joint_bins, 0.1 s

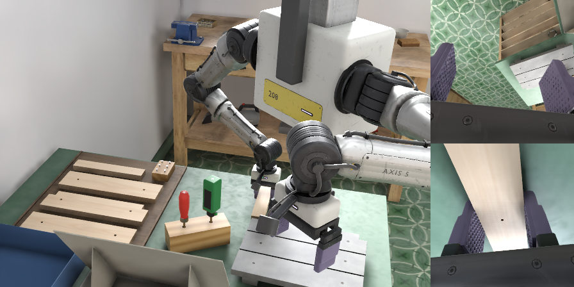R joints -9 54 -99 117 -18 -65 64, -78 -245 20, 0 0 -100, 63 -78 0, 43. L joints 108 71 -96 107 99 -98 37, 461 410 521, 0 0 -100, 0 -100 0, 94. Torso joints 541. Base. Camera 979 856 1088, -53 -69 -50, -80 60 2

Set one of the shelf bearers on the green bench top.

128 128 128 128 128 129 128 191 128 128 128 128 128 128 128 255 128 128 128 128
